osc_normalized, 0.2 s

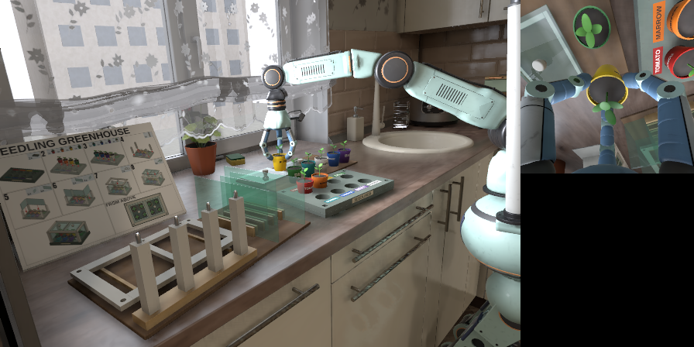R 557 357 121, -1 0 -100, -66 75 0, 44, tips 0 -30 145, 26 15 145, -27 16 146. Base. Camera -251 1159 397, 72 -63 -28, -67 -74 -7

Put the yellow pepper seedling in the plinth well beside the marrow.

[-0.039, -0.073, 0.248, 0.002, -0.004, -0.063, 0.58, 0.000, 0.000, 0.000, 0.007, 0.006, 0.004, -0.006, 0.000, 0.003, 0.000, 0.000, 0.000]
